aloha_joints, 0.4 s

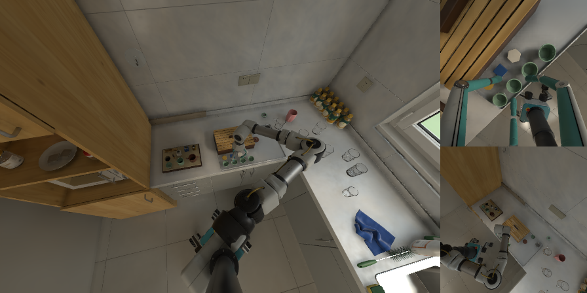R joints 66 104 -80 112 -90 74 30, 312 -501 91, 0 0 -100, -93 36 0, 61, tips 0 -37 200, 32 18 200, -32 18 200. Torso joints 364. Base. Head -46 59. Camera 48 -61 1074, 36 -37 -86, -72 -70 0
[1.149, 1.807, -1.390, 1.957, -1.577, 1.290, 0.526, 0.35, 0.000, -0.037, 0.200, 0.032, 0.018, 0.200, -0.032, 0.018, 0.200, 0.364, 0.000, 0.000, 0.000, -0.799, 1.026]

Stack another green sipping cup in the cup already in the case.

[1.141, 2.006, -1.517, 1.875, -1.494, 1.164, 0.211, 0.35, 0.000, -0.038, 0.200, 0.033, 0.019, 0.200, -0.033, 0.019, 0.199, 0.365, 0.000, 0.000, 0.000, -0.798, 1.026]
